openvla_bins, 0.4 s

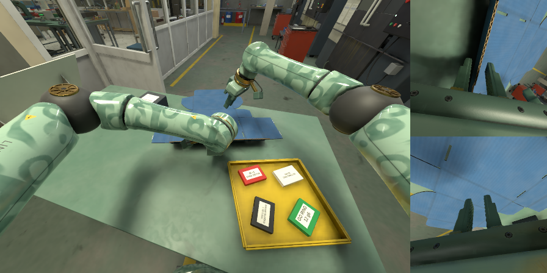R 102 -143 598, -26 48 84, -67 53 -51, 20. L 25 14 524, -2 12 99, -3 -99 11, 25. Base. Head 0 46. Camera 439, 0 -69 -72

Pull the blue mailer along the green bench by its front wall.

128 128 127 128 128 128 46 128 128 129 128 128 128 42 128 128 128 128 128
